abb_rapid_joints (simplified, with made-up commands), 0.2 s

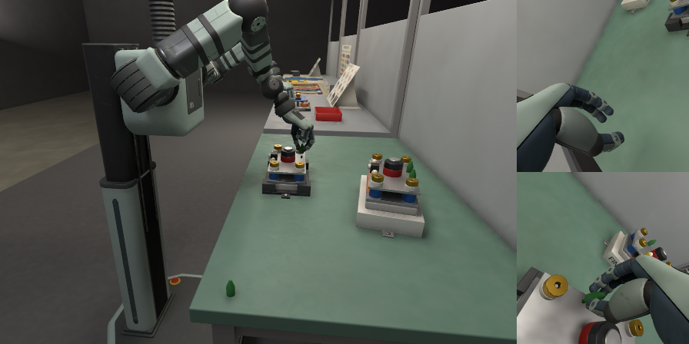R joints 127 -12 61 106 70 3 41, 450 34 952, 1 2 -100, 96 -29 0, 7, tips 12 29 104, 20 47 105, 5 50 105, -8 36 47. L joints 139 100 74 125 83 -6 -81, 374 392 1017, 1 0 -100, -94 33 -1, 24, tips 13 -21 104, 20 -57 106, 5 -58 105, -8 -34 55. Torso joints 723. Base. Camera 429 -935 1248, -11 92 -37, 99 12 1
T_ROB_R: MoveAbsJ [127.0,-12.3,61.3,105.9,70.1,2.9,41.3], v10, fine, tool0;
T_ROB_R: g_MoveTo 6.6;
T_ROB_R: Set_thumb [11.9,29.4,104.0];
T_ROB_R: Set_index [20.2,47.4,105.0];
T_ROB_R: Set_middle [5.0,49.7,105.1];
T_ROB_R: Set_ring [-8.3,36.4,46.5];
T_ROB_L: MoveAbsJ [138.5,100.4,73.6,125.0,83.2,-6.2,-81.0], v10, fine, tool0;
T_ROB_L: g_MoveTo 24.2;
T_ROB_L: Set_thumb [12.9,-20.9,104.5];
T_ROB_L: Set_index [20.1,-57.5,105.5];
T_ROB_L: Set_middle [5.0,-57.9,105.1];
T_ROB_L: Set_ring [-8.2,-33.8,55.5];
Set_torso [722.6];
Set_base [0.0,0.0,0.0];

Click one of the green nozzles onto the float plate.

T_ROB_R: MoveAbsJ [127.3,-12.1,61.5,105.9,70.1,2.6,41.1], v20, fine, tool0;
T_ROB_R: g_MoveTo 0.0;
T_ROB_R: Set_thumb [12.7,41.1,99.7];
T_ROB_R: Set_index [19.1,42.0,102.9];
T_ROB_R: Set_middle [5.0,42.8,102.1];
T_ROB_L: g_MoveTo 24.4;
T_ROB_L: Set_thumb [13.1,-21.0,104.0];
T_ROB_L: Set_middle [4.9,-57.9,105.1];
T_ROB_L: Set_ring [-8.2,-33.9,55.0];
Set_base [-0.1,-0.2,0.0];
